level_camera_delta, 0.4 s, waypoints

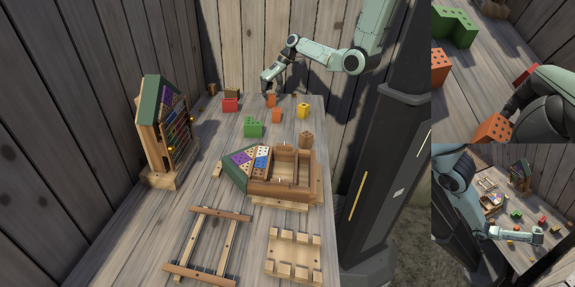R 224 573 1147, 0 100 0, -97 0 -24, 18, tips 19 30 148, 21 81 150, 8 52 83, -13 48 74. Base. Camera 637, -6 59 80, 99 10 0

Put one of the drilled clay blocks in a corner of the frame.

R499482499500500500485t503525493i503476493m500500495r500501496 B500500500
